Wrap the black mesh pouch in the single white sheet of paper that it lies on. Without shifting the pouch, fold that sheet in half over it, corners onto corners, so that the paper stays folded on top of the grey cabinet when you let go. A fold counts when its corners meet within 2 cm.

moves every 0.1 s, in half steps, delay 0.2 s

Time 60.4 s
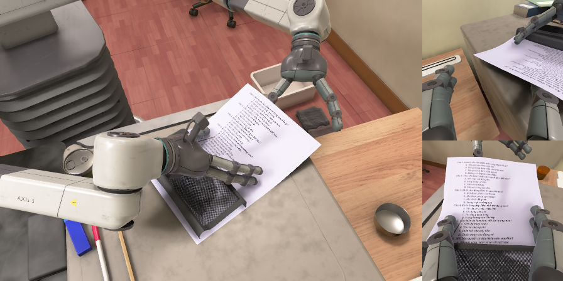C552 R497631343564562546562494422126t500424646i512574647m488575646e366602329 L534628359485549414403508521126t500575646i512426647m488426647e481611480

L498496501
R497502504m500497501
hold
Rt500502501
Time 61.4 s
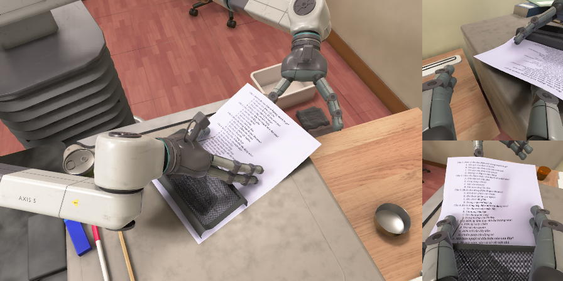C552 R497631343563562547563495422126t500424645i512574647m488575646e367602330 L534628359485549414403508521126t500575646i512426647m488426647e481611480

hold
hold
hold
Rm500495502
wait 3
Rt500502502
hold
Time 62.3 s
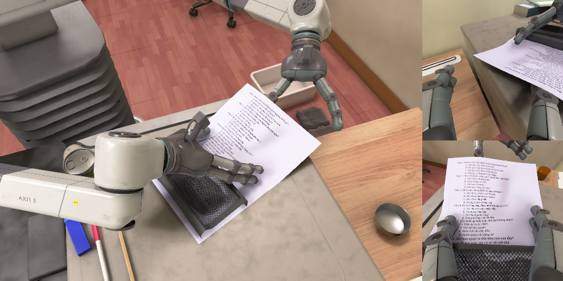C552 R497631343563562547563494422126t500425645i512574647m488574647e367602330 L534628359485549414403508521126t500575646i512426647m488426647e481611480

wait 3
Rt500502500
hold
hold
Rt500502500
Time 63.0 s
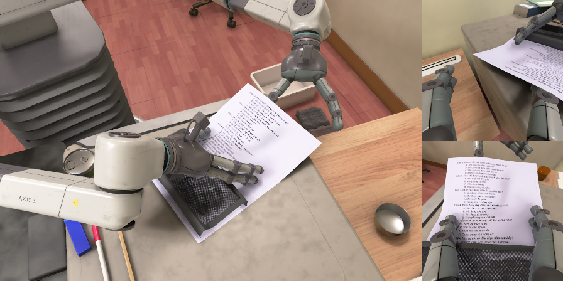C552 R497631343563561547563495422126t500425646i512574647m488574647e367602330 L534628359485549414403508521126t500575646i512426647m488426647e481611480

hold
hold
hold
hold
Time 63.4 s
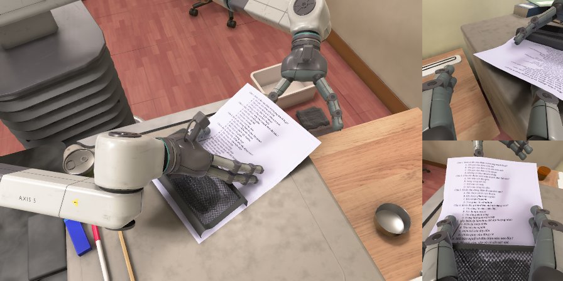C552 R497631343564561547563494422126t500425645i512574647m488574647e367602330 L534628359485549414403508521126t500575646i512426647m488426647e481611480

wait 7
Rt500502501
hold
hold
hold
hold
Rt500502502
hold
Rm500496501
hold
Rt500502500
hold
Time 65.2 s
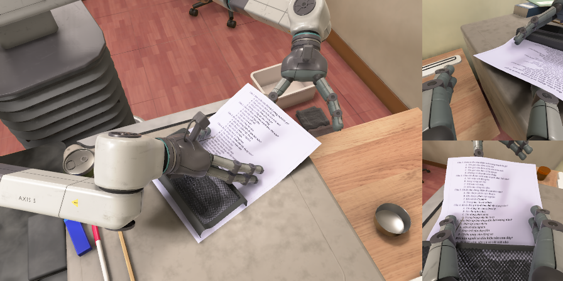C552 R497631343563561547563494422126t500425646i512574647m488574647e367602330 L534628359485549414403508521126t500575646i512426647m488426647e481611480

hold
Rt500502500
hold
hold
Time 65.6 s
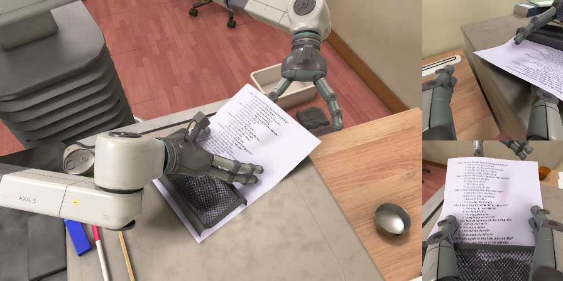C552 R497631343563561547563495422126t500425646i512574647m488574646e367602330 L534628359485549414403508521126t500575646i512426647m488426647e481611480

hold
hold
Rm500497502
hold
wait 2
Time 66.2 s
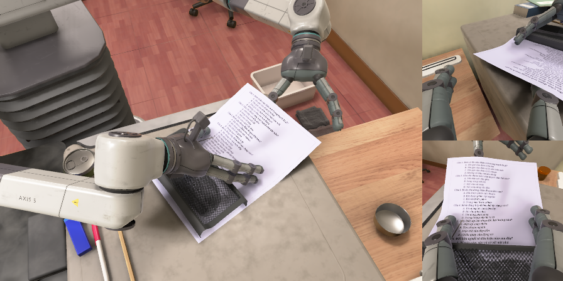C552 R497631343563561547563494422126t500425645i512574647m488574646e367602330 L534628359485549414403508521126t500575646i512426647m488426647e481611480

Rt500502501
hold
Rm500497501
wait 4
Rm500497500
hold
hold
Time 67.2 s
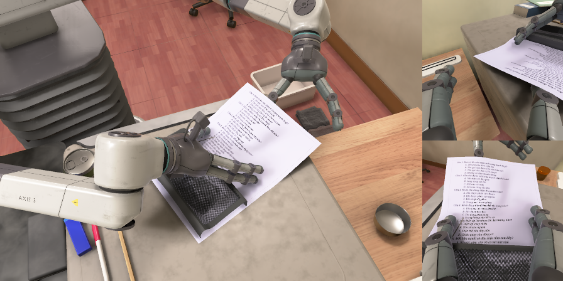C552 R497631343564561547563494422126t500425645i512574647m488574647e366602330 L534628359485549414403508521126t500575646i512426647m488426647e481611480

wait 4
Rm500498502
hold
hold
hold
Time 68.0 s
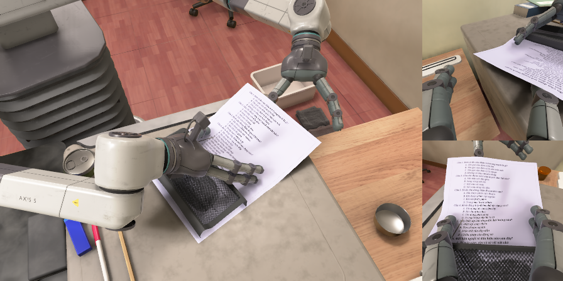C552 R497631343563561547563495422126t500425645i512574647m488574646e367602330 L534628359485549414403508521126t500575646i512426647m488426647e481611480

Rt500502502m500497501
hold
hold
Rt500503501
